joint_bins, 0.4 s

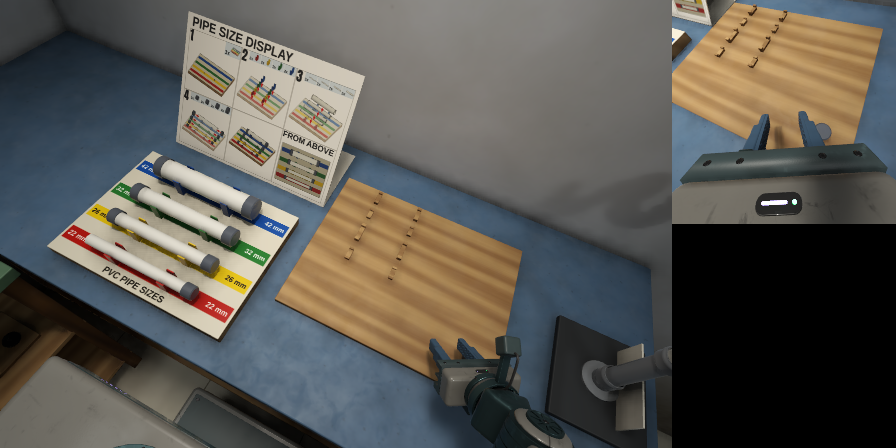R joints 90 57 45 109 20 26 -106, 469 -318 869, 61 36 -71, 47 -88 -3, 41. Torso joints 536. Base. Camera 209 -159 1493, 53 17 -83, 43 -90 9

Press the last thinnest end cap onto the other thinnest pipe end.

127 139 124 109 130 118 132 95 128 128 128 128
